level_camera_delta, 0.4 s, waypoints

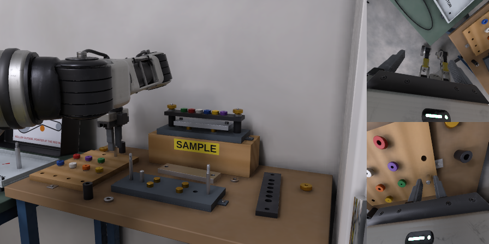R -230 309 1075, 0 100 0, 41 0 91, 28. L -604 103 795, 0 100 0, 98 0 18, 110. Base. Camera 347, 0 21 98, 100 0 0

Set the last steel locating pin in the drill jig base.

R500508500500500500500 L500500500 B500500500
